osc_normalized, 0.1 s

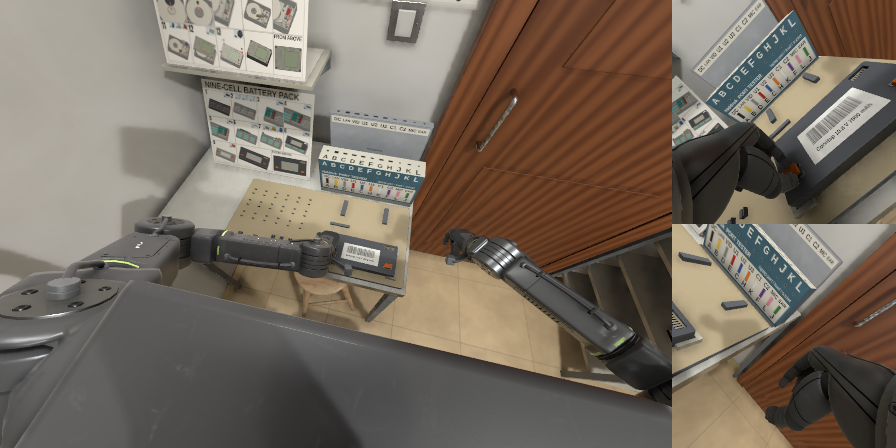R 454 -257 74, 0 0 -100, 99 14 0, 16, tips 13 19 105, 13 59 106, 6 36 62, -8 34 55, -18 33 50. L 381 82 57, 0 0 -100, -100 4 0, 2, tips 13 -29 105, 13 -50 105, 6 -38 53, -8 -35 47, -18 -35 43. Base. Head 12 60. Camera 118 13 695, 49 11 -87, 21 -98 0

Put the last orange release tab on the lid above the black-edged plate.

[0.000, 0.000, 0.000, 0.000, 0.000, 0.000, 0.61, 0.000, 0.000, 0.000, 0.000, 0.000, 0.000, 0.000, 0.000, 0.000, 0.000, 0.000, 0.000, 0.000, 0.000, 0.000, 0.000, 0.000, -0.007, 0.002, 0.001, -0.009, 1.00, 0.000, 0.000, 0.000, 0.000, 0.000, 0.000, 0.000, 0.000, 0.000, 0.000, 0.000, 0.000, 0.000, 0.000, 0.000, 0.000, 0.000, 0.000, 0.000, 0.000]
